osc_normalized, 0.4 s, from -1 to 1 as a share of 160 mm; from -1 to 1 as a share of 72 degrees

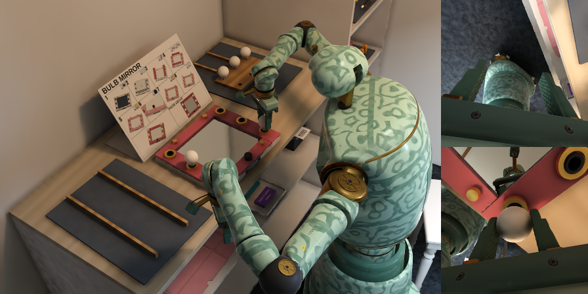R 406 -222 865, -1 0 -100, 62 -78 0, 42. L 425 315 930, 1 0 -100, 49 -87 1, 72. Base. Camera 172 1141 2029, 21 -70 -68, -97 -24 -5

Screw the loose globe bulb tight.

[-0.002, 0.000, -0.002, -0.004, -0.003, -0.711, 0.41, 0.000, 0.000, 0.000, 0.000, 0.000, 0.000, -0.31, 0.000, 0.000, 0.000]
